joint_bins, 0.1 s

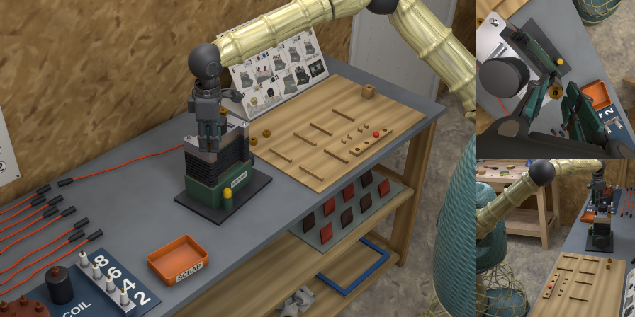R joints 130 6 56 79 -44 -76 31, 782 116 240, 0 0 -100, -39 92 0, 34. Torso joints 502. Camera 92 1217 1197, 38 -69 -62, -88 -48 -1

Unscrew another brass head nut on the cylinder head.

133 124 119 127 138 132 166 77 128
